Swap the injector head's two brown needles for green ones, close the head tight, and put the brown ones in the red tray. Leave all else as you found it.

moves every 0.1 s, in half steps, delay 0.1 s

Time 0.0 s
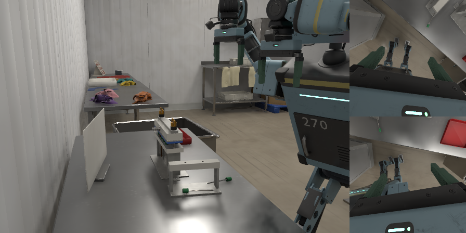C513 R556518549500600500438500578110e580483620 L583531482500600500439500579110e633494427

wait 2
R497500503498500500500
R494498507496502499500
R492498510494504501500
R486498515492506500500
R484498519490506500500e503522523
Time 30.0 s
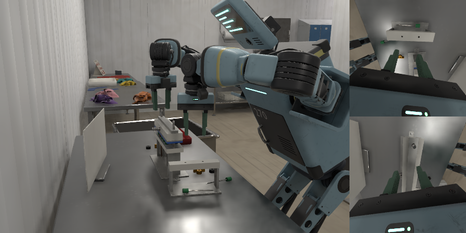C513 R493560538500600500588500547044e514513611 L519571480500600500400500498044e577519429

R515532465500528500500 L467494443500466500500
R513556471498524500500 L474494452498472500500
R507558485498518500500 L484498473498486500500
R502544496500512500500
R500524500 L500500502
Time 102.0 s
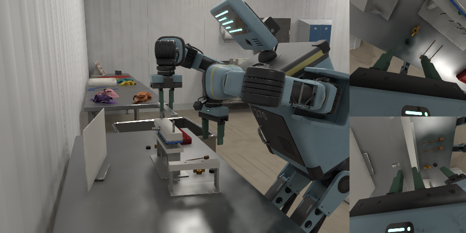C513 R497560531500600500596500526024e514513606 L538590514501600500452500588071e559531441

L500574500500532502500
L500564500500530502500
L500544500500522500500
L500522500
hold
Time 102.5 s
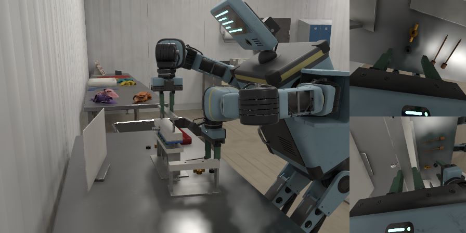C513 R497561531500600500596500526024e514513606 L538607514501600500475500597071e558540441

hold
hold
hold
R500502500 L500498500500500500466
R500506500
R500510500
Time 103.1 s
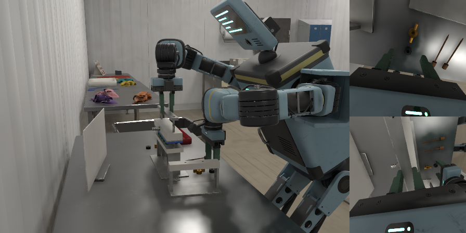C513 R497562531500600500596500526024e514514606 L538607514501600500475500597052e558540441

R500508500
hold
hold
hold
R500496500
R500494500
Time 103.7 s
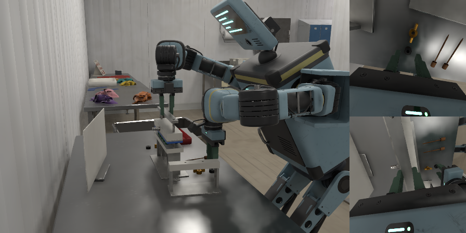C513 R497563531500600501596500526024e514514606 L538607514501600500475500597037e558540441

R500494498
hold
R502498498 L500500500
R504498498
R504498500
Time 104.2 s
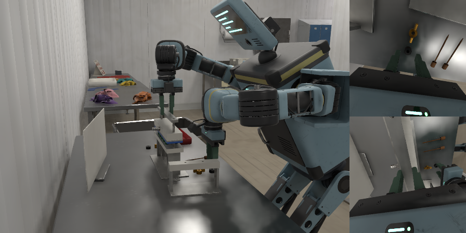C513 R497563531500600500597500526024e514514606 L538607514501600500475500597037e558540441

R504498500
R504498502
R502498504
hold
R500498504
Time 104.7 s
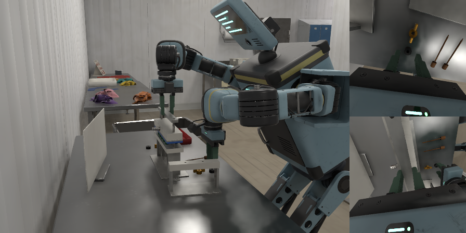C513 R497563531500600500597501526024e514514606 L538607514501600500475500597037e558540441

R498498504
R496496502
R496496500
hold
R496496498
